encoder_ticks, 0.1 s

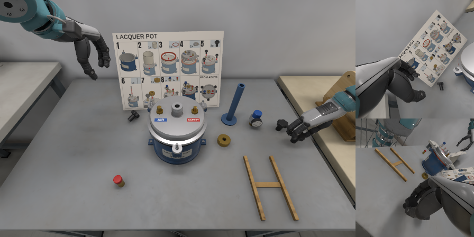R joints 90 63 -97 64 130 -79 -103, 489 -420 821, 0 -1 -100, -8 100 -1, 29, tips 15 24 124, 21 69 125, 4 68 126. L joints 137 49 -116 109 83 -59 52, 560 211 1035, 0 0 -100, -98 18 0, 42, tips 15 -18 124, 22 -75 125, 4 -75 125. Torso joints 232. Base. Head 0 50. Camera 177 0 1281, 64 0 -77, 0 -100 0
3077,2769,947,2782,3529,1150,874,29,15,24,124,21,69,125,4,68,126,3603,2609,725,3290,2992,1373,2645,42,15,-18,124,22,-75,125,4,-75,125,232,0,0,2048,2047,2616

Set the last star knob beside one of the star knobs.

3065,2770,950,2782,3529,1161,867,14,16,36,122,20,61,123,5,63,124,3603,2609,725,3290,2992,1373,2645,42,15,-17,124,22,-76,125,4,-75,125,232,0,0,2048,2047,2618
